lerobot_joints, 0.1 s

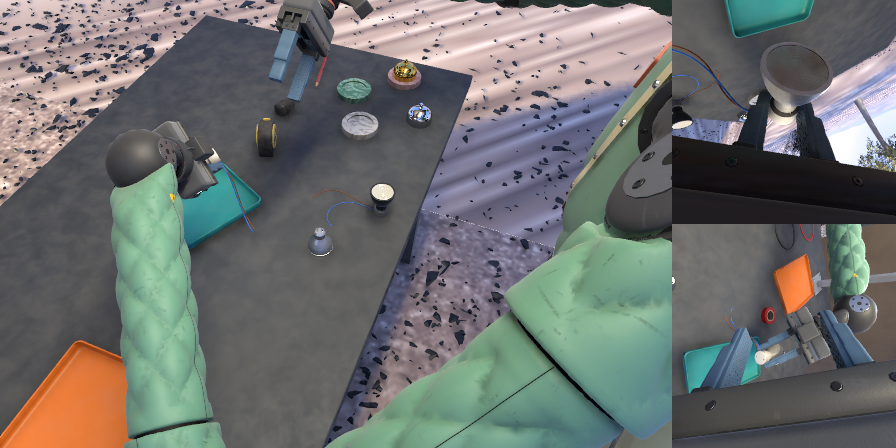R joints 54 38 -57 121 -85 61 -118, 612 50 330, -12 81 -57, -5 57 82, 70. L joints 31 45 -37 114 -100 64 100, 722 140 192, 21 -73 -65, 78 -28 56, 27. Torso joints 765. Camera 195 592 816, 33 -55 -77, -85 -52 0
{"right_j1.pos": 53.6, "right_j2.pos": 38.4, "right_j3.pos": -56.8, "right_j4.pos": 121.2, "right_j5.pos": -84.8, "right_j6.pos": 61.3, "right_j7.pos": -118.0, "right_grip.pos": 63, "left_j1.pos": 31.1, "left_j2.pos": 44.8, "left_j3.pos": -36.7, "left_j4.pos": 113.5, "left_j5.pos": -99.9, "left_j6.pos": 63.5, "left_j7.pos": 100.2, "left_grip.pos": 25, "t1.pos": 765.4}

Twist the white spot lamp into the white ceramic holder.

{"right_j1.pos": 53.6, "right_j2.pos": 38.4, "right_j3.pos": -56.8, "right_j4.pos": 121.2, "right_j5.pos": -84.8, "right_j6.pos": 61.2, "right_j7.pos": -117.9, "right_grip.pos": 63, "left_j1.pos": 36.6, "left_j2.pos": 42.2, "left_j3.pos": -40.9, "left_j4.pos": 109.0, "left_j5.pos": -103.1, "left_j6.pos": 70.8, "left_j7.pos": 106.1, "left_grip.pos": 0, "t1.pos": 765.4}
